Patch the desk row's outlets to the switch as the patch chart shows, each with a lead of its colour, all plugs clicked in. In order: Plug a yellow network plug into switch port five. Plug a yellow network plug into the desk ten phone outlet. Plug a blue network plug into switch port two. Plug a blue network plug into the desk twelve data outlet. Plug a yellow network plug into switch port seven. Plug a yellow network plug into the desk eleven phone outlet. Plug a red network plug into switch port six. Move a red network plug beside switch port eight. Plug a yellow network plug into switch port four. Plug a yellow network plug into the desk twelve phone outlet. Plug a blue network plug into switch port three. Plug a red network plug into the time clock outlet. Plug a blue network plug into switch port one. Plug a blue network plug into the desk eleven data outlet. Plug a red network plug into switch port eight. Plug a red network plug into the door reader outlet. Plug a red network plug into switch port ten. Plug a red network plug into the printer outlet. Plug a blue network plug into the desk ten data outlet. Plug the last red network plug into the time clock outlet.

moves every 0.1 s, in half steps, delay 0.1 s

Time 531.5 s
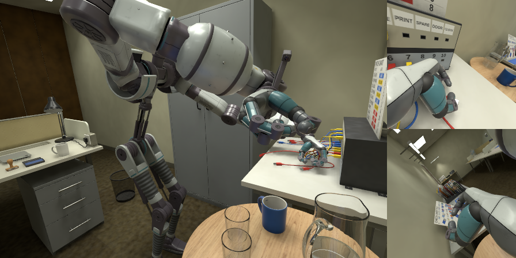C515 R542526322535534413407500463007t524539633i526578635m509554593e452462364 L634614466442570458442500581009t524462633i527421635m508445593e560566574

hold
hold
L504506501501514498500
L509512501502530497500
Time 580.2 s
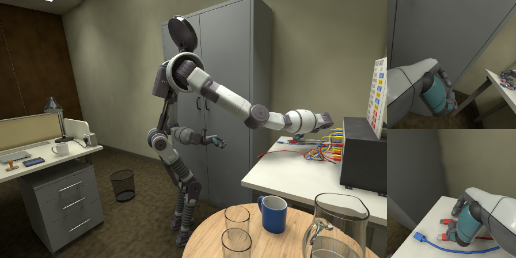C515 R671618578442578522543507590007t524539633i526578635m509554593e586559520 L552627592582550472468500405005t524460633i526423635m508446593e442605679

R485508504
R486508502498500503500t500501500i500498500
R491506503t500504500i501495500
R496506502500500500500
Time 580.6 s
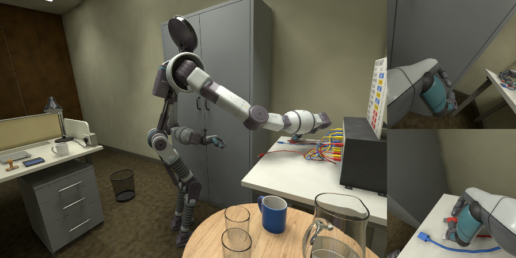C515 R668619578439577520544511589005t524540633i526576635m509554593e585561519 L552627592582550472468500405005t524460633i526423635m508446593e442605679

Rt500504500i501495500
R499502502t500503500i500495500
R495502507t500499500i500499500
R491502513t501506496i501494496m500500498
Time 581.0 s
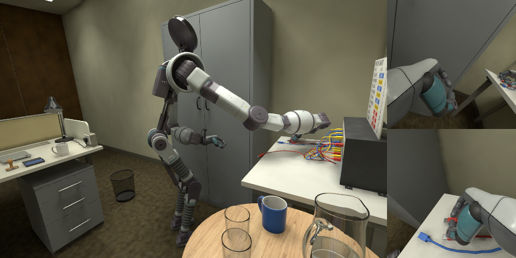C515 R667620579440577520544511589001t524542634i527572636m509554593e584562519 L552627592582550472468500405005t524460633i526423635m508446593e442605679

R483502520t502514492i503488492m500499496
R481500528t502519490i503483490
R483500525i503483490m500500496
R487500518t501514493i500485492
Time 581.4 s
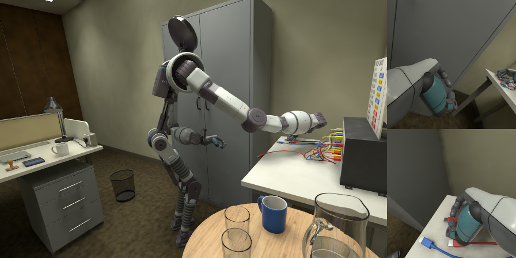C515 R664620584440577520544511589000t525543633i531571635m509553589e581565518 L552627592582550472468499405005t524460633i526423635m508446593e442605679

Rt501504498i498494497m500500501
R500502503t502499500i500501500
hold
Rt501499500i500502500m500500501
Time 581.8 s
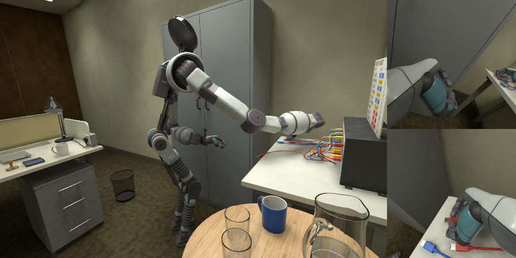C515 R663620585440577520544511589000t525542633i528572635m509553589e581565518 L552627592582550472468500405005t524460633i526423635m508446593e442605679

Rt500498500i500502500
R501500498t500496500i500504500
hold
Rt500499500i499503500m500501501
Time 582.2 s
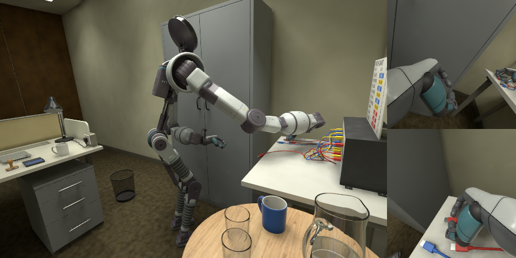C515 R663620585440577520544511589006t525539633i528576635m509553590e581565519 L552627592582550472468500405005t524460633i526423635m508446593e442605679

Rt499500500i498502500m500501502
R501500498506502502500m500501502
R504502498513506502500m500500502
R505504496518510503500
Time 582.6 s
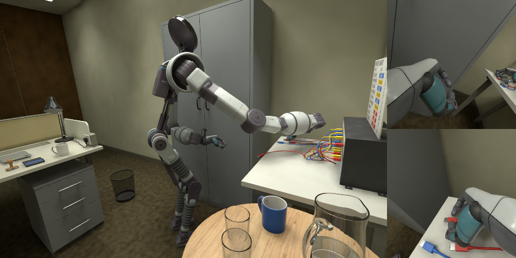C515 R664620585439576525545507589007t524538633i527578635m509554592e581566519 L552627592582550472468499405005t524460633i526423635m508446593e442605679

R505504496518510503500
R502506497510506502500
R500508500504502501500
hold
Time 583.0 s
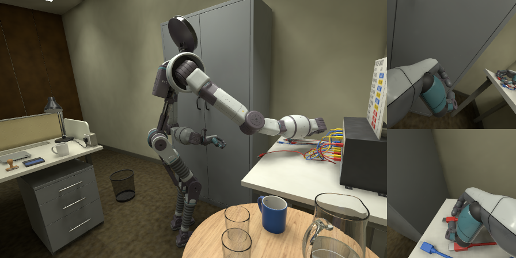C515 R665621584440572534550500587007t524538633i526578635m509554593e579568519 L552627592582550472468500405005t524460633i526423635m508446593e442605679

hold
Rt500501501i500499500
Rt500505500i500495500
Rt500505500
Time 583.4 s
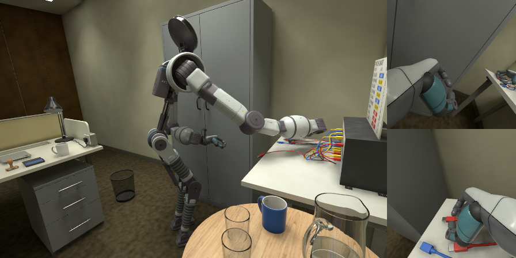C515 R665621585440572534550500587005t524540633i526576636m509554593e579568519 L552627592582550472468500405005t524460633i526423635m508446593e442605679

Rt500504500i501495500
Rt500500499i500498499
Rt501508496i502491495m500500497
Rt502516492i503484491m500499496
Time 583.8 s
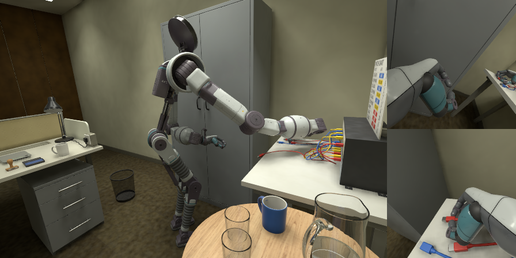C515 R665621585440572534550500587001t524542633i527573635m509554592e579568519 L552627592582550472468500405005t524460633i526423635m508446593e442605679

Rt503519491i504482490m500500496
Rm500500496
Rt503519490i504481489m500500496
Rm500500496
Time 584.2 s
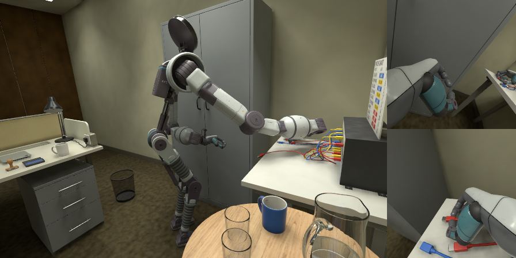C515 R665621585440572534550500587000t524543633i527572635m509554586e579568519 L552627592582550472468500405005t524460633i526423635m508446593e442605679

Rm500500496
hold
Rm500500496
R494482498500504500500
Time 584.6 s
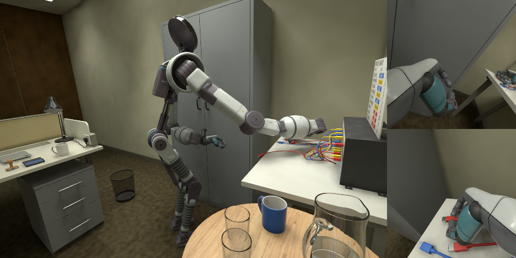C515 R665621585440572534550500587000t524543633i527572635m509554582e579568519 L552627592582550472468500405005t524460633i526423635m508446593e442605679

R486458495500508500500e474512457
R475434487500518500500m500502498e451522427
R466416479502530501500
R459422469502540501500
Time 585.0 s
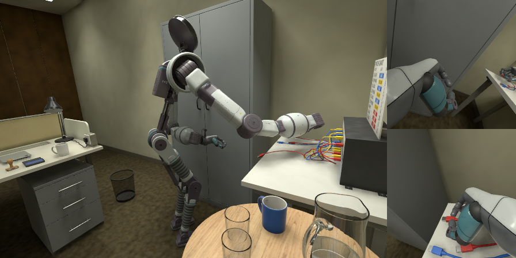C515 R660608582445573542561501579001t524543633i527572635m509556579e569572505 L552627592582550472468499405005t524460633i526423635m508446593e442605679

R459432464502546501500
R459450461502550501500
R463460459503554500500
R462468456504554501500
